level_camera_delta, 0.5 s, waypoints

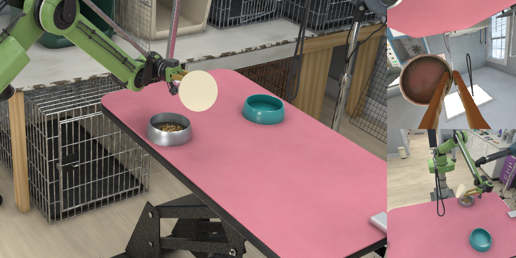R 114 875 1875, 75 -11 -65, 65 0 76, 3. Camera 1071, 4 49 87, 100 -8 0

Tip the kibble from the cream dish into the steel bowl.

R551496475541509502497
